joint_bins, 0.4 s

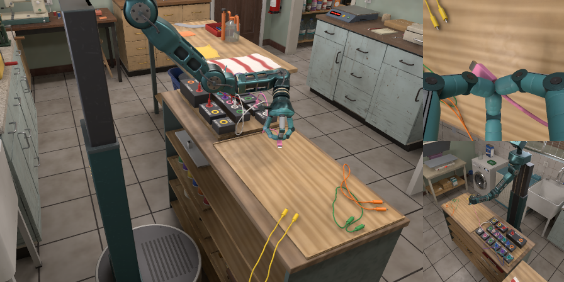R joints 15 38 57 -67 -103 -89, 488 -275 1029, -20 -40 -89, 40 79 -45, 3, tips 0 -8 134, 9 5 136, -9 5 136. Torso joints 834. Base. Camera -170 -1155 1717, 34 77 -54, 92 -39 1

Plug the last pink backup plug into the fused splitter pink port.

103 117 156 125 121 137 0 128 132 126 123 125 124 133 125 124 128 128 128 128
